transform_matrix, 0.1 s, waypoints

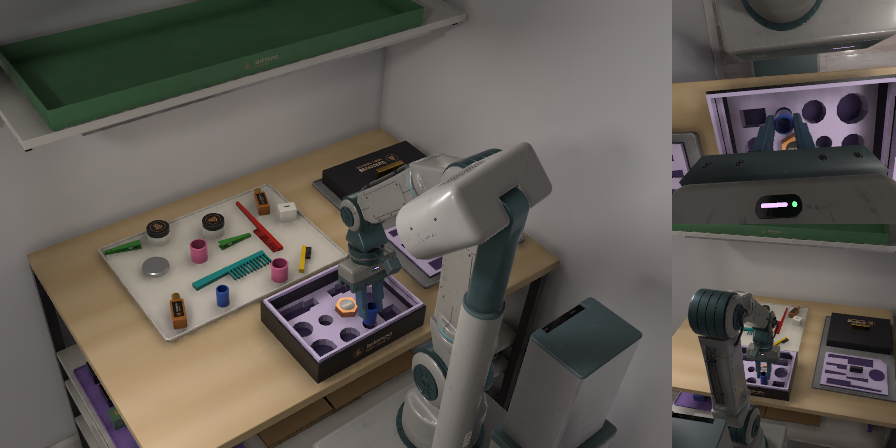R 299 -18 63, -21 1 -98, 1 100 0, 26. Base. Camera -473 721 1145, 60 -49 -63, -61 -79 4
matrix: -0.978 0.011 -0.209 0.299 0.010 1.000 0.007 -0.018 0.209 0.005 -0.978 0.063; gripper: 0.026
base: 0.000 0.000 0.000

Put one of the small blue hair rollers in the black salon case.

matrix: -0.978 0.011 -0.209 0.298 0.010 1.000 0.006 -0.019 0.209 0.004 -0.978 0.061; gripper: 0.000
